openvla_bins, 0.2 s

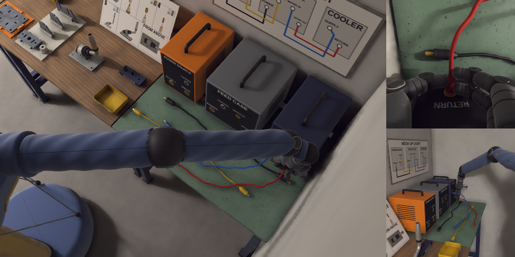R 378 156 1494, -3 27 96, -81 -57 13, 5, tips 0 -15 158, 15 11 161, -15 15 161. Base. Camera 2281, -1 -45 -90

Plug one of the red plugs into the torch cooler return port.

130 126 129 128 128 128 0 128 128 128 128 128 128 128 128 128 128 128 128
